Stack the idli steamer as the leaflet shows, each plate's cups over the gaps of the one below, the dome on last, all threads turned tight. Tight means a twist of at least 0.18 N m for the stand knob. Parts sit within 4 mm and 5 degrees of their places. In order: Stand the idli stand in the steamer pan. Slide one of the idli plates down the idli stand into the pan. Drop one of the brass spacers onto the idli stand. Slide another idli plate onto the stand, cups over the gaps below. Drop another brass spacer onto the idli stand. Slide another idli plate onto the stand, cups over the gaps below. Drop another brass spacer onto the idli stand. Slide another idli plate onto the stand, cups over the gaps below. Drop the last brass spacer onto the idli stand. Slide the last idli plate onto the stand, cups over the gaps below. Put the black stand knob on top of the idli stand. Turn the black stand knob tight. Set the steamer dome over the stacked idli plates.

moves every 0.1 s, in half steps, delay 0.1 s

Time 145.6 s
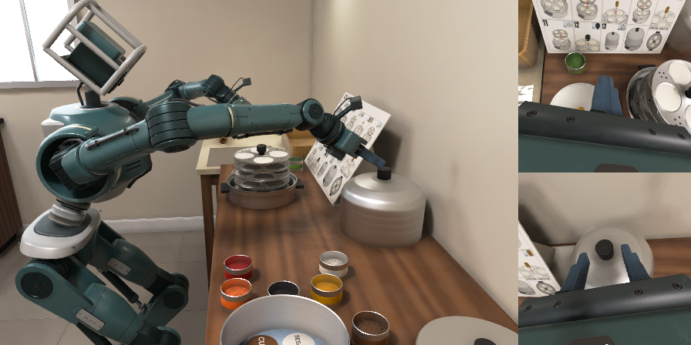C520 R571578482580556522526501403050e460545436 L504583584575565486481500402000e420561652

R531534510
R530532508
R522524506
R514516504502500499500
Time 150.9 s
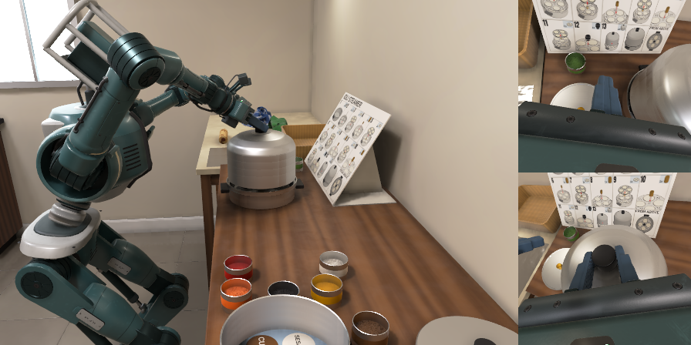C520 R502571539570557543551502414033e443515448 L504583584575565486481500402000e420561652

R497516499
R500508500
R500502500
hold
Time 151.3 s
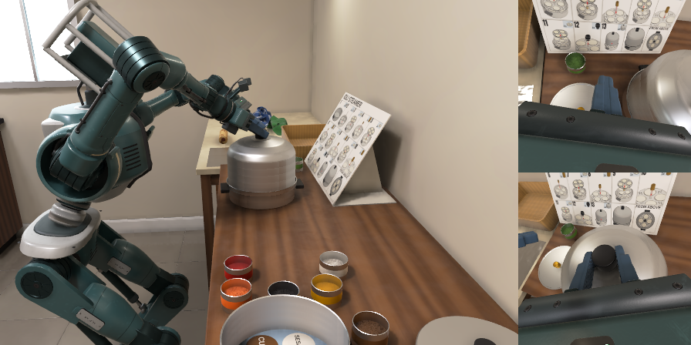C520 R501574539570558543551502414033e444516448 L504583584575565486481500402000e420561652

hold
R500502500500500500519
hold
hold
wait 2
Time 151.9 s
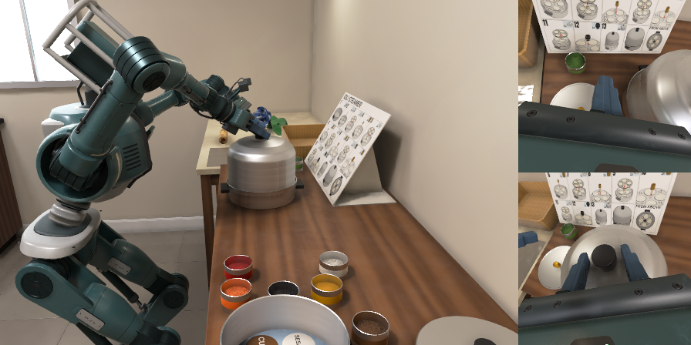C520 R501574539570558543551502414052e445516448 L504583584575565486481500402000e420561652

hold
R496494497e491492500
R490486494
R480470488
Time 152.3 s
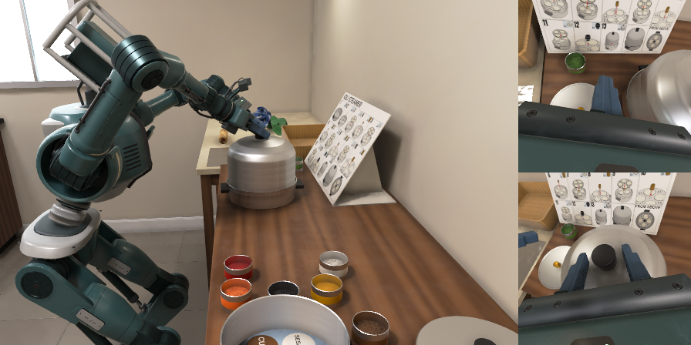C520 R500573539570558543551502414052e443515448 L504583584575565486481500402000e420561652

R470452483
R460440479
R459438477
R464450481e474500466
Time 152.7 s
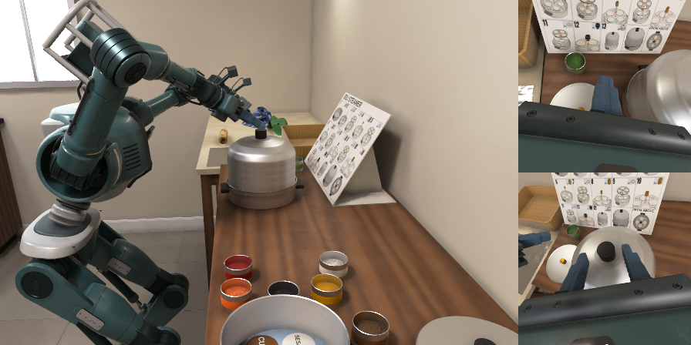C520 R493561534570557543551501414052e435512441 L504583584575565486481500402000e420561652

R476464486e490508474
R489480492e497504486
R496492497
hold
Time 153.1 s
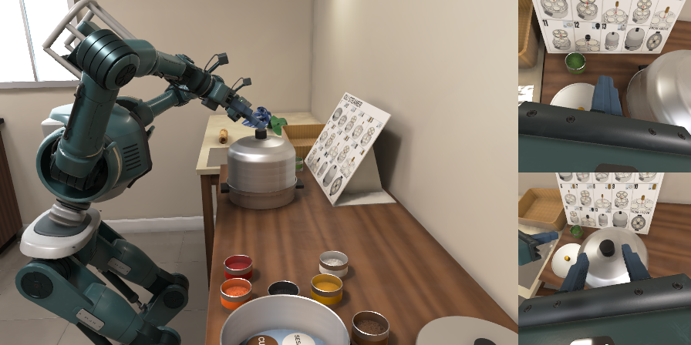C520 R489555532570557543551501414052e433513437 L504583584575565486481500402000e420561652

hold
hold
hold
hold
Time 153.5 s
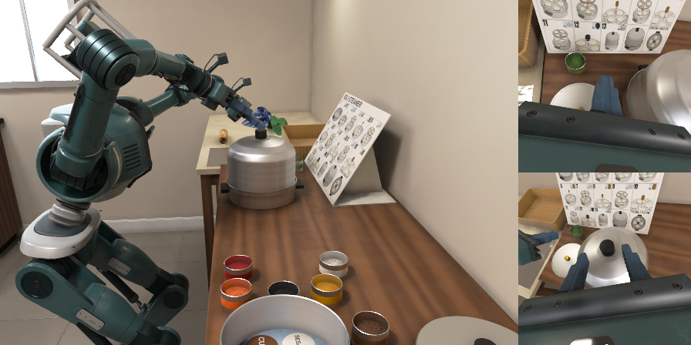C520 R489555532570557542551501414052e433513437 L504583584575565486481500402000e420561652

hold
hold
hold
hold
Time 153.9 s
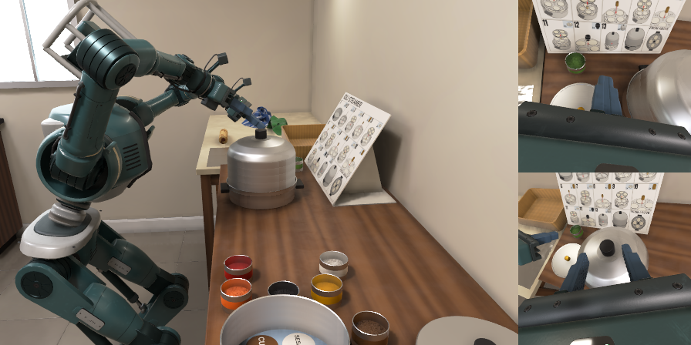C520 R489556532570557542551501414052e433513437 L504583584575565486481500402000e420561652

done
